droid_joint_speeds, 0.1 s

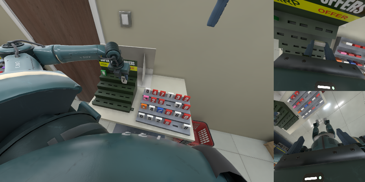R joints 154 13 -101 86 -29 99 -108, 288 -3 539, 0 0 -100, 0 -100 0, 110. L joints 92 85 -97 122 -109 76 63, 413 396 188, 31 12 -94, 39 -92 1, 35. Torso joints 492. Base. Head 37 47. Camera 93 48 560, 55 41 -73, 60 -80 0

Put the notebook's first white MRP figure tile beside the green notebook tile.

[0.00, 0.00, 0.00, 0.00, 0.00, 0.00, 0.00, 0.00, -0.02, 0.31, 0.14, -0.49, 0.25, -0.11, -0.83, 1.00, 0.000, 0.000, 0.000, 0.00, 0.00, 0.00]
